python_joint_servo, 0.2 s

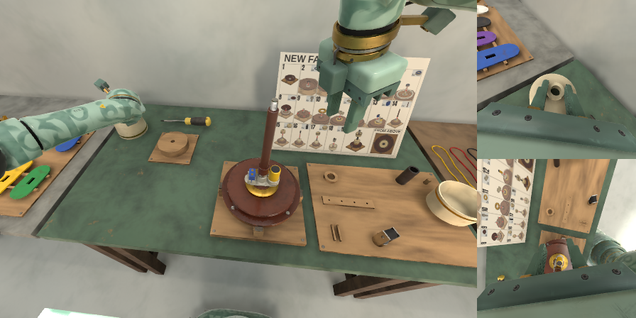R joints 122 30 -92 106 -126 132 92, 460 -148 277, 10 -22 -97, -91 -41 0, 39. L joints 79 46 -85 72 46 -78 -68, 686 466 68, 58 56 -59, 70 -72 1, 31. Torso joints 290. Base. Head 6 50. Camera 162 8 496, 64 6 -77, 10 -100 0
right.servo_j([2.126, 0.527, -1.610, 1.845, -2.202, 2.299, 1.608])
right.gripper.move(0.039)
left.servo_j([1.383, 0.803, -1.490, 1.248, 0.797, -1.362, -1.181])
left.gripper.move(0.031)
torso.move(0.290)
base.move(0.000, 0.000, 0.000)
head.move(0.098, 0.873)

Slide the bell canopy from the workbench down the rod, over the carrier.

right.servo_j([2.116, 0.629, -1.704, 1.932, -2.290, 2.249, 1.581])
right.gripper.move(0.042)
left.servo_j([1.385, 0.801, -1.490, 1.245, 0.802, -1.363, -1.186])
left.gripper.move(0.021)
head.move(0.100, 0.874)
